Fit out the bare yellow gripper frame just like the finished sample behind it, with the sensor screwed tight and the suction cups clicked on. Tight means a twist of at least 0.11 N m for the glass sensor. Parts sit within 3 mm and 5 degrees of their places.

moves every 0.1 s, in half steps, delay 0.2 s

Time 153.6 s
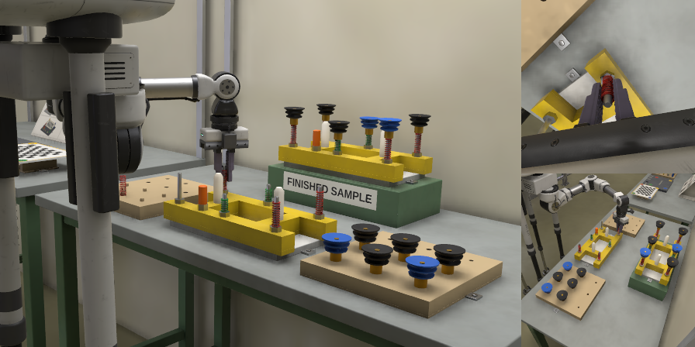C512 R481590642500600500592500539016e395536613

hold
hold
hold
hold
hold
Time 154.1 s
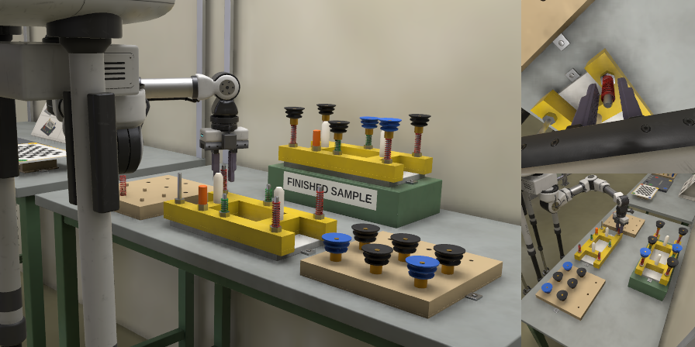C512 R481591642500600500592500539028e395536613

R500490500
R500474500
R498454501500500500504
R498442501
R480444504
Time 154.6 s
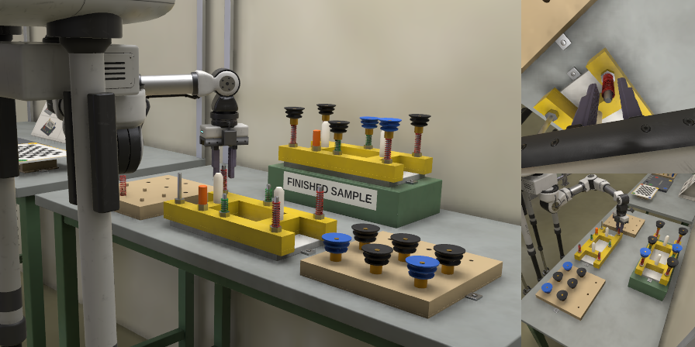C512 R481586642500600500592500539028e395534613

R451456510
R421474516
R403492519
R395510520
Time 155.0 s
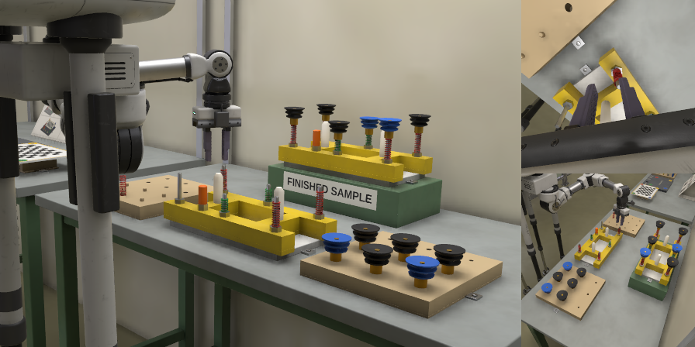C512 R471576644500600501592500539032e389530608

R395520520
R395524520498500501500
R396524522
R396524522
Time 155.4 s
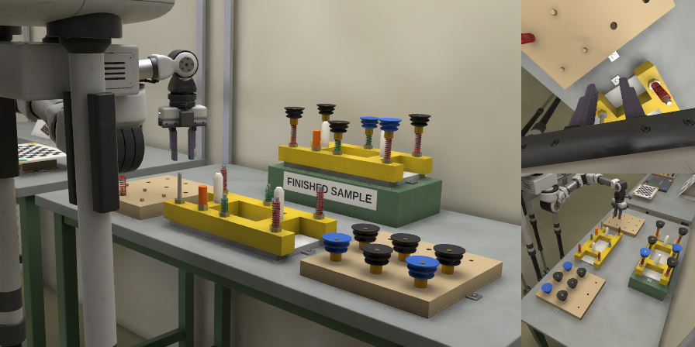C512 R450579647500600500592500539032e375534598

R397524519
R401524518
R409524517
R427520516
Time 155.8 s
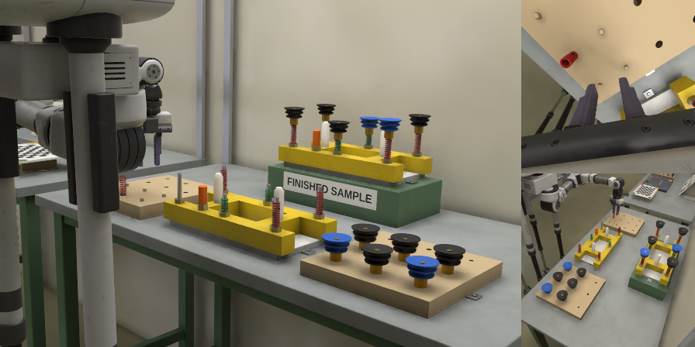C512 R428584651501600500592500539032e365538588

R449516511
R470510506
hold
hold
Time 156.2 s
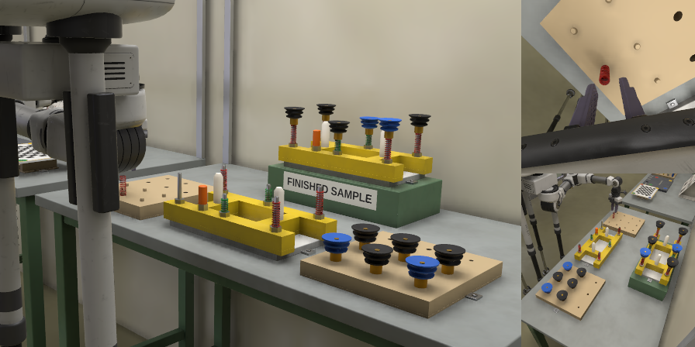C512 R416588653501600500592500539032e361541583

hold
R500512500
R501524502
R501536502
R500540500
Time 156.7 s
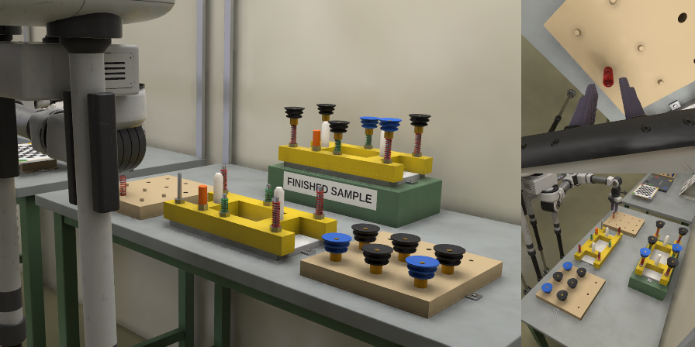C512 R416589653500600500592500539032e361541583

R500538500
R500528500
hold
hold
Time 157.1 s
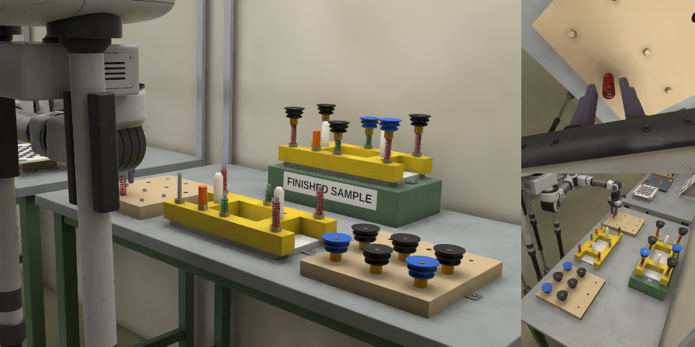C512 R416597654500600500592500539032e360546583

hold
R500500500500500500468
hold
hold
hold
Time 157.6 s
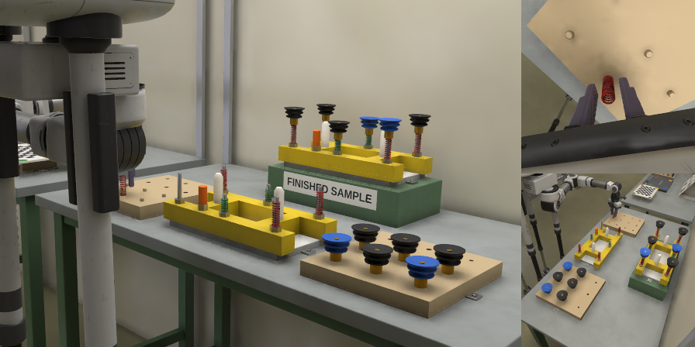C512 R416598654500600500592500539032e360546583

hold
hold
R501492497
R503476495
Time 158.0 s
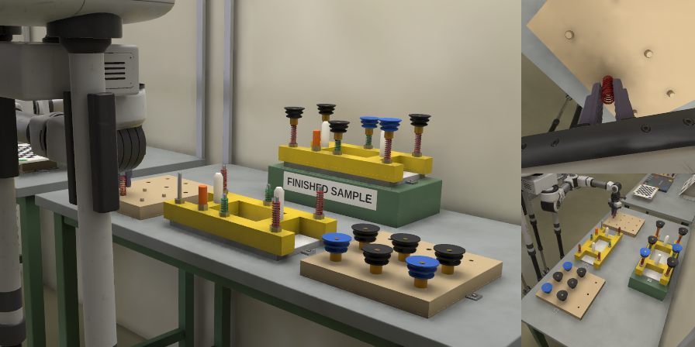C512 R416598654500600500592500539016e360546583

R518460484
R542448461
R560446444
R569448435498500501500
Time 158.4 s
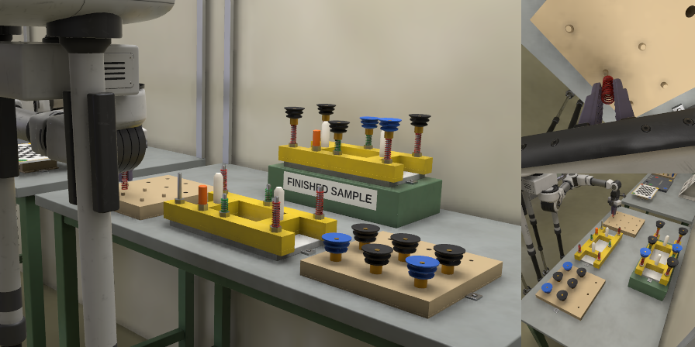C512 R419592651500600500592500539016e360543583

R574454431
R575458429
R575460429
R577462428
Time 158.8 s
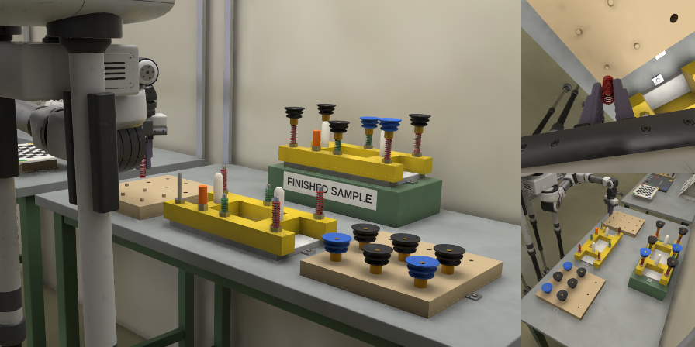C512 R435581636499600500592501539016e363535585

R576468431
R571474434
R558482447
R541494463
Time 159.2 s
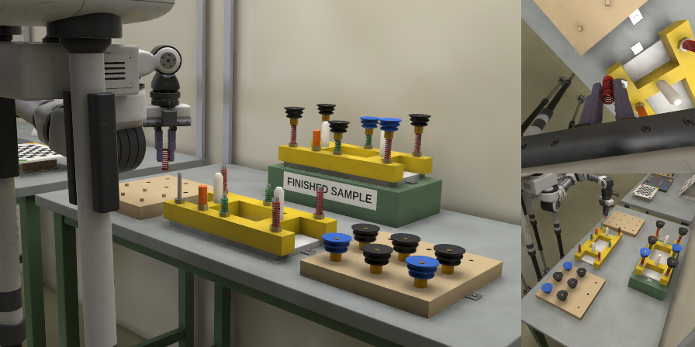C512 R451574622499600500592501539016e368529590

R522500478
hold
hold
hold
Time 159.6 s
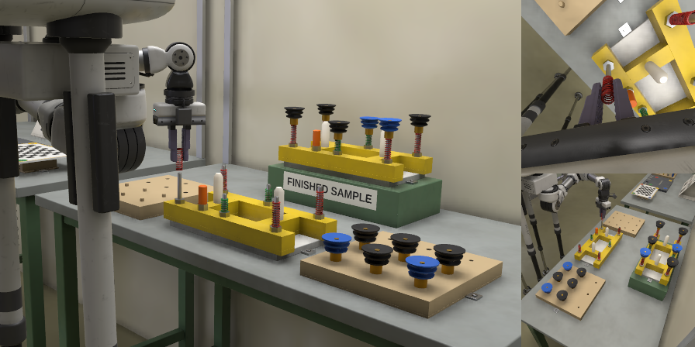C512 R457573617499600499592501539016e371527592

R501504502
R501508502
R500512500
R500516500
R500532500
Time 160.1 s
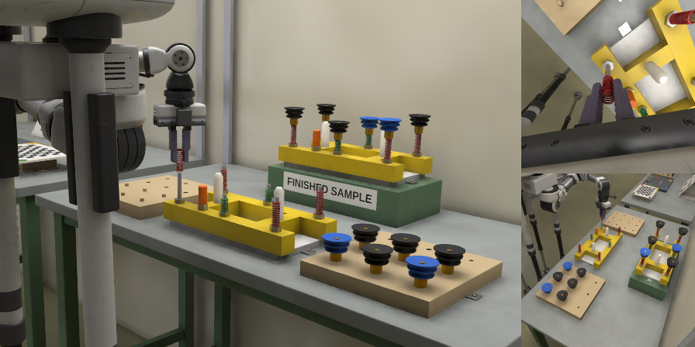C512 R457574617500600499592501539016e371528592

R500548500
R500556500
R500554500
R499538498
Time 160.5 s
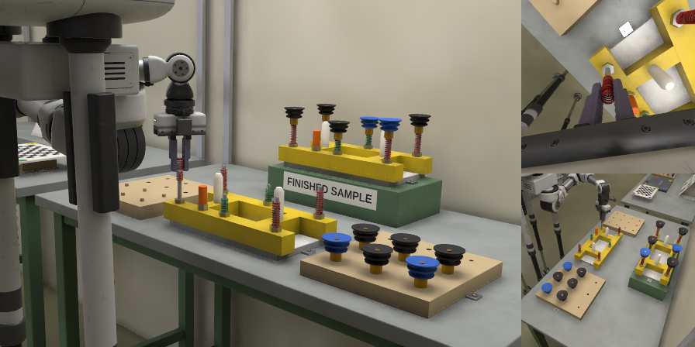C512 R457582617499600499592501539016e370532593

R499522498
R500514500502500499500
R500514500
hold
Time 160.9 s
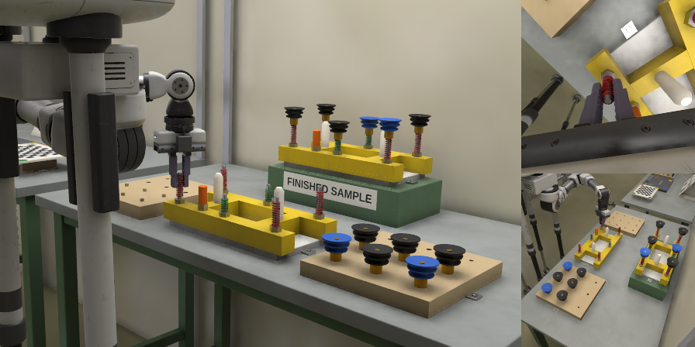C512 R457589617500600499592501539016e370535593

R500504500
hold
hold
R500504500500500500512
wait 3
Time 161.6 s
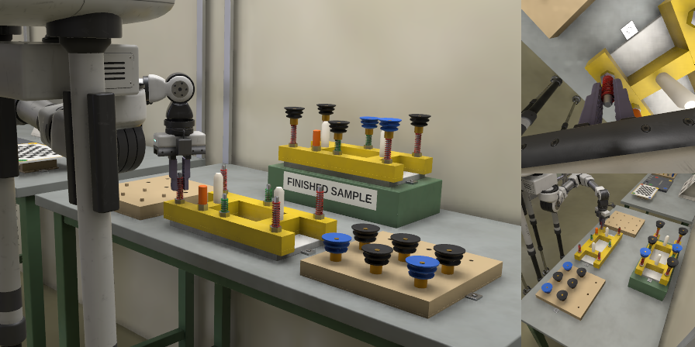C512 R457590616500600500592500539016e370535593

hold
hold
R502488499
R506468498
R520448489500500500540
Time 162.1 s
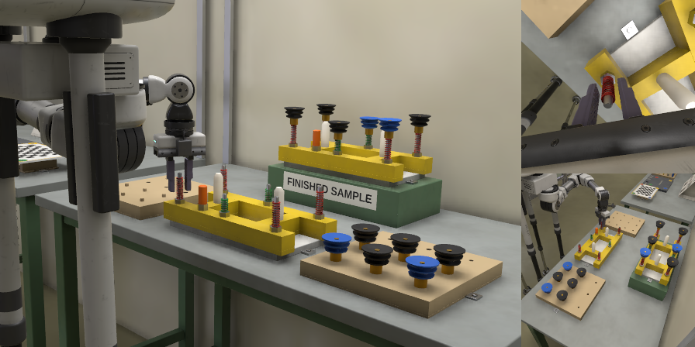C512 R457591616500600500592500539028e370536593

R542432474498500501540
R567436459498500501540
R584456449500500500540
R593480444500500500540
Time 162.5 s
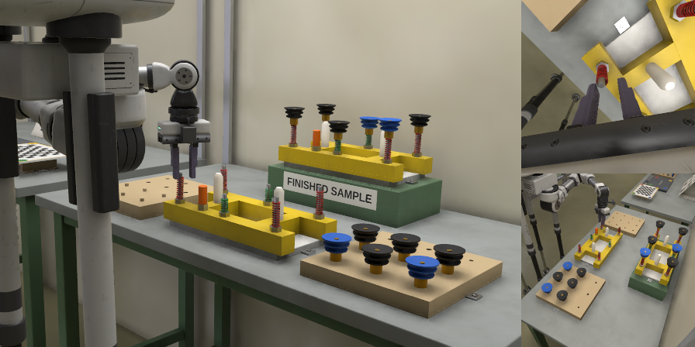C512 R461581614500600500592500540028e373530596

R597498443
R599508442
R597510443
R597510443e612506547
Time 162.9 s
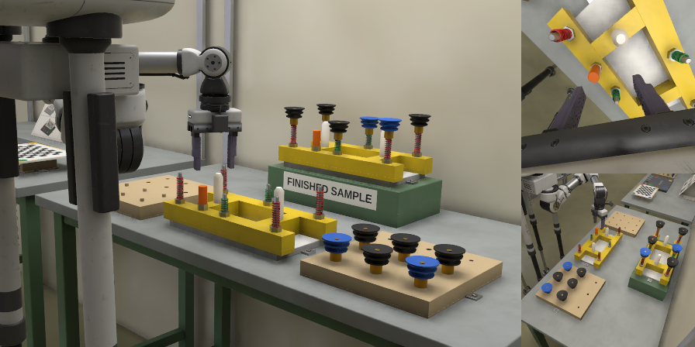C512 R480575603499600500592501540068e390522606

R597510443e617514541
R598512440
R596510441
R596510441
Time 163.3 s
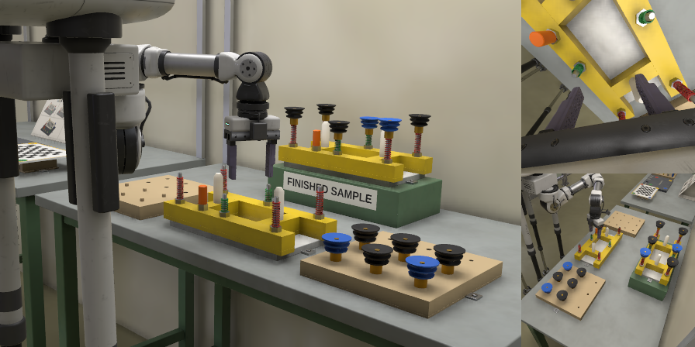C512 R503578590499600500592501540075e420520617

R597510443e625524507
R597510443e625532501
R597512443e618520488
R597512443
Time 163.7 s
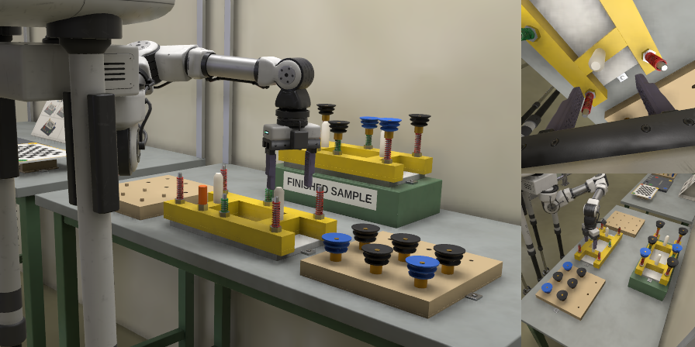C512 R523580578499600500592501540075e446522618

R597516443
R592524446
R581534452
R561538463
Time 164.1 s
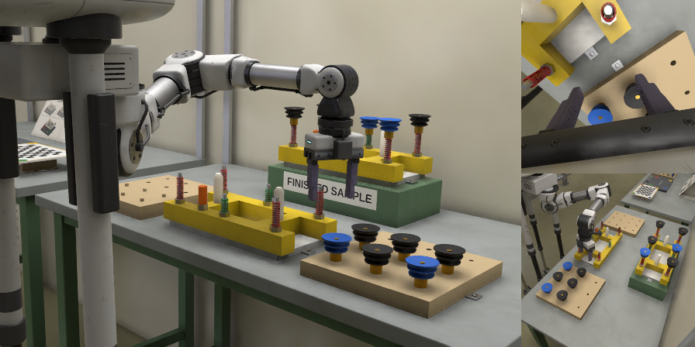C512 R541582568498600500592501540075e464523614

R537534479
R518524492
hold
hold
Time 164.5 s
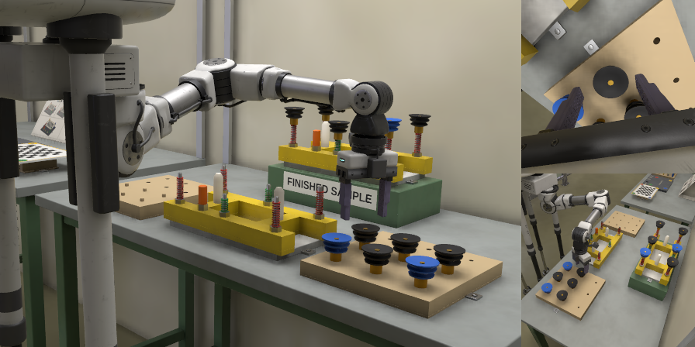C512 R555589560499600500592501540075e479527609

hold
R500502500
R500504500
R500516500
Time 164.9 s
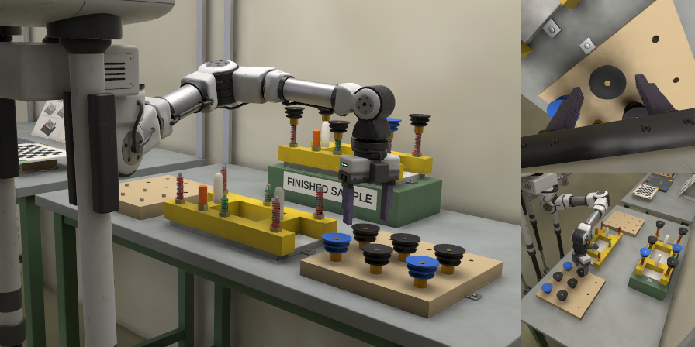C512 R555591560499600500592501540075e480528608

R499526498
R499532498
R499528498
R498516501
